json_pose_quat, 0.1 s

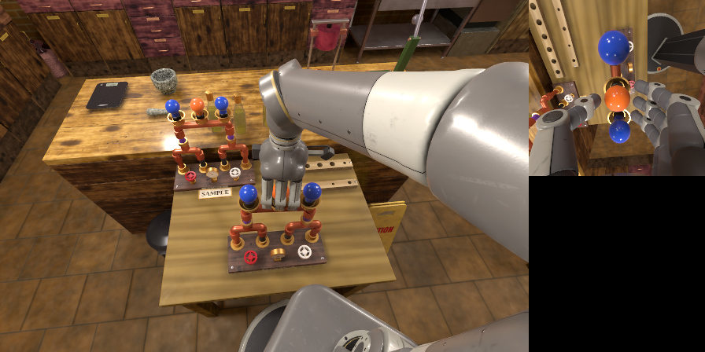R 293 332 406, 0 0 -100, -88 -47 0, 55, tips 0 -40 176, 30 37 178, 0 38 178, -30 38 178. Base. Head 32 55. Camera 0 195 922, 48 30 -82, 53 -85 0
{"arm": {"position": [0.293, 0.332, 0.406], "rotation": [0.002, 0.857, -0.516, 0.002], "gripper": 0.055, "thumb": [0.000, -0.040, 0.176], "index": [0.030, 0.037, 0.178], "middle": [0.000, 0.038, 0.178], "ring": [-0.030, 0.038, 0.178]}, "base": [0.000, 0.000, 0.000], "head": [0.563, 0.965]}

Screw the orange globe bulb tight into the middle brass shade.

{"arm": {"position": [0.294, 0.332, 0.403], "rotation": [0.002, 0.879, -0.478, 0.002], "thumb": [0.000, -0.039, 0.176], "ring": [-0.030, 0.037, 0.178]}, "head": [0.561, 0.965]}
